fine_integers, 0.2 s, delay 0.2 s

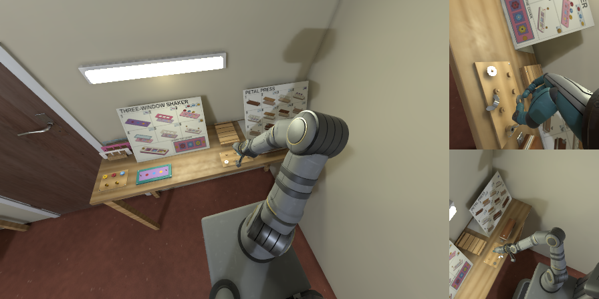R 462 -68 882, 10 -28 -95, 93 36 0, 8, tips 15 24 91, 15 52 92, 5 37 54. Base. Camera 12 139 1542, 59 -16 -79, -26 -96 0
46180,-6825,88186,16299,23787,-2517,804,1467,2418,9052,1522,5227,9228,511,3736,5411,0,0,0

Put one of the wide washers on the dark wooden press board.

47294,-18457,88956,15770,24538,-1969,0,1506,2702,8937,1535,4869,9029,513,3738,5401,1,-4,-1
